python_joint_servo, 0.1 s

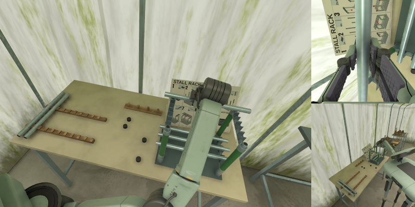R joints 54 107 -54 67 -79 88 82, 864 -110 338, 58 34 -74, -64 -37 -67, 21. Torso joints 569. Base. Camera 348 -272 781, 57 43 -70, 67 -74 9
arm.servo_j([0.939, 1.868, -0.945, 1.171, -1.383, 1.527, 1.436])
arm.gripper.move(0.021)
torso.move(0.569)
base.move(0.000, 0.000, 0.000)

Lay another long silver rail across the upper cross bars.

arm.servo_j([0.955, 1.848, -0.954, 1.209, -1.391, 1.512, 1.443])
arm.gripper.move(0.000)
